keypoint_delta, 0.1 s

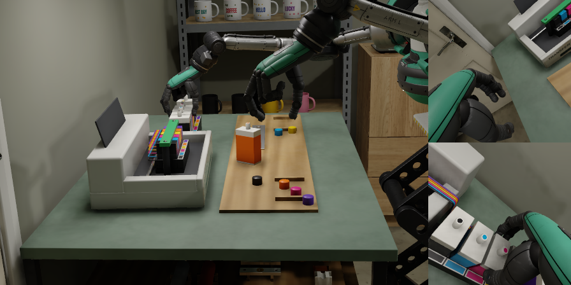R -114 431 1726, 0 100 1, -100 0 5, 52, tips 16 11 125, 24 78 126, 6 78 126, -10 43 56, -22 42 51. L 104 281 1092, 0 100 0, 100 0 -9, 43, tips 15 -18 125, 24 -76 125, 6 -76 125, -10 -40 66, -21 -39 59. Base. Camera 528, -1 29 96, 100 4 0

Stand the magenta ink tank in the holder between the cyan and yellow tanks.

R500491499505501499496501500t500500500i500502500m500502500r500500500l500500500 L500500500495500500504499499t500500500i499500500m500499500r500500500l500500500 B500500500
